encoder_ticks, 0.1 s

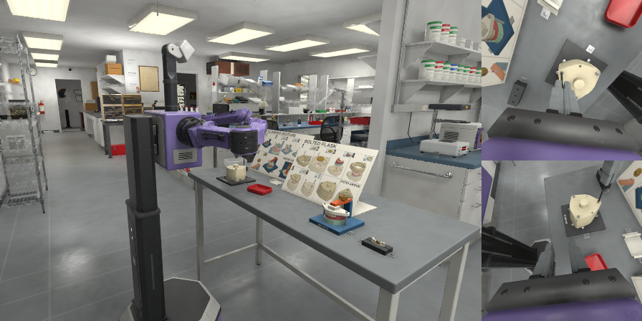R joints 111 89 72 140 105 68 -66, 340 -148 197, 0 70 -71, 100 -1 0, 30. L joints 88 24 99 94 -49 -122 -139, 491 39 169, 0 0 -100, -94 -34 0, 4. Torso joints 776. Base. Camera -401 -1299 471, 53 82 -22, 84 -54 1
3308,3056,2869,3637,3244,2823,1296,30,3050,2323,3180,3116,1490,655,470,4,776,0,0,2048

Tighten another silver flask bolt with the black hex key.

3312,3054,2874,3636,3247,2828,1298,30,3041,2321,3194,3113,1495,637,396,0,772,0,0,2048
